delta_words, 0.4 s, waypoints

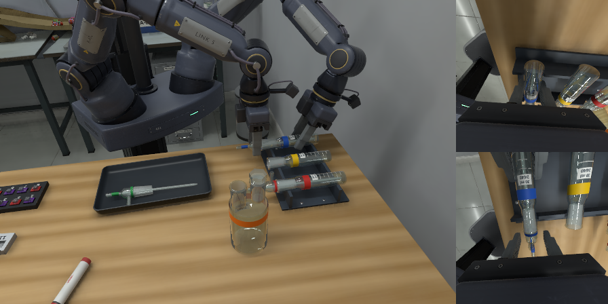R 45 452 664, 0 100 0, 13 0 -99, 46. L 156 456 681, -43 90 -6, 13 0 -99, 29. Camera 498, -3 58 82, 100 5 0

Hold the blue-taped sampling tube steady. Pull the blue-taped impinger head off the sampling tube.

R up 1 cw 1 close 45 L left 1 down 1 tipaway 0 close 29
